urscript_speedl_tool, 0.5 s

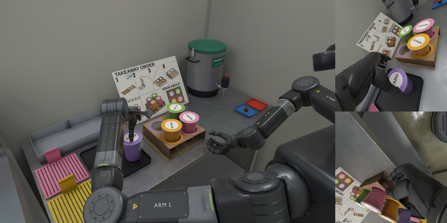R 205 675 787, -74 8 67, 13 99 3, 26, tips 15 27 124, 21 68 125, 4 67 126, -12 68 121, -27 70 109. L -130 564 711, 2 99 14, -13 14 -98, 96, tips 15 12 123, 21 -106 124, 4 -107 125, -12 -107 122, -28 -101 104. Base. Camera 748, 0 56 83, 100 0 0

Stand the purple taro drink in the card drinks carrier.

speedl(in_tool([0.000, 0.000, 0.000, 0.00, 0.00, 0.00]), a=5) # right
rq_move(186) # right
set_thumb([0.000, 0.000, 0.000]) # right
set_index([0.000, 0.000, 0.000]) # right
set_middle([0.000, 0.000, 0.000]) # right
set_ring([0.000, 0.000, 0.000]) # right
set_little([0.000, 0.000, 0.000]) # right
speedl(in_tool([-0.012, 0.011, 0.018, 0.00, 0.00, 0.00]), a=5) # left
rq_move(1) # left
set_thumb([0.000, 0.000, 0.000]) # left
set_index([0.000, 0.000, 0.000]) # left
set_middle([0.000, 0.000, 0.000]) # left
set_ring([0.000, 0.000, 0.000]) # left
set_little([0.000, 0.000, 0.000]) # left
set_base([0.000, 0.000, 0.000])
